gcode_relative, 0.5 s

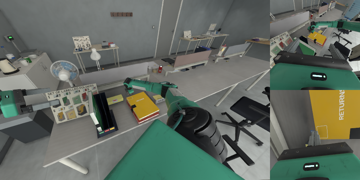R 663 -578 118, 19 -28 -94, -91 32 -28, 0. L 576 -23 520, 4 -93 -36, -100 -5 2, 110. Base. Camera 115 -64 791, 52 -56 -64, -73 -68 0

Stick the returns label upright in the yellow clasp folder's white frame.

T1 G91 G1 X-1.5 Y-1.6 Z-1.5 A0.1 B0.3 C-0.1 S0.0
